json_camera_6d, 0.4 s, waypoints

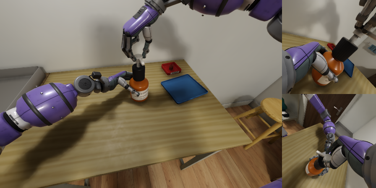R -11 -134 383, 0 67 74, -94 25 -23, 23, tips 15 25 124, 23 62 125, 5 63 124, -10 43 56. L -11 -41 498, 91 37 21, -15 74 -65, 79, tips 15 6 125, 21 -87 126, 4 -88 126, -12 -87 122. Base. Head -15 48. Camera 411, 0 -67 -74
{"right": {"position": [-0.011, -0.134, 0.383], "rotation": [0.339, 0.693, -0.636, -0.941, 0.253, -0.226], "gripper": 0.023, "thumb": [0.015, 0.025, 0.124], "index": [0.023, 0.062, 0.125], "middle": [0.005, 0.063, 0.124], "ring": [-0.010, 0.043, 0.056]}, "left": {"position": [-0.011, -0.041, 0.498], "rotation": [0.398, -0.560, -0.727, -0.149, 0.742, -0.654], "gripper": 0.079, "thumb": [0.015, 0.006, 0.125], "index": [0.021, -0.087, 0.126], "middle": [0.004, -0.088, 0.126], "ring": [-0.012, -0.087, 0.122]}, "base": [0.000, 0.000, 0.000], "head": [-0.261, 0.841]}

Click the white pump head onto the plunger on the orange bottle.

{"right": {"position": [-0.011, -0.137, 0.381], "rotation": [0.339, 0.690, -0.640, -0.941, 0.253, -0.226], "gripper": 0.008, "thumb": [0.018, 0.051, 0.116], "index": [0.022, 0.051, 0.121], "middle": [0.005, 0.052, 0.120], "ring": [-0.010, 0.043, 0.056]}, "left": {"position": [-0.010, -0.039, 0.499], "rotation": [0.403, -0.564, -0.721, -0.152, 0.736, -0.660], "gripper": 0.063, "thumb": [0.015, -0.020, 0.128], "index": [0.021, -0.068, 0.124], "middle": [0.004, -0.078, 0.125], "ring": [-0.012, -0.083, 0.122]}, "base": [0.000, 0.000, 0.000], "head": [-0.261, 0.841]}
